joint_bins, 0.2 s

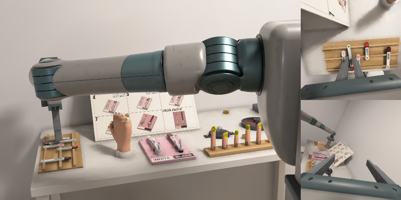R joints 36 25 -4 130 -94 70 -33, 546 -79 342, 35 94 -7, 87 -29 40, 128. L joints 49 83 -50 67 86 -87 96, 458 794 41, 0 0 -100, -92 -39 0, 18. Torso joints 622. Camera -738 311 498, 96 11 -26, 10 -99 -4

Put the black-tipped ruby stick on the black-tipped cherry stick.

128 128 128 128 128 128 128 255 131 127 121 127 130 132 128 36 128
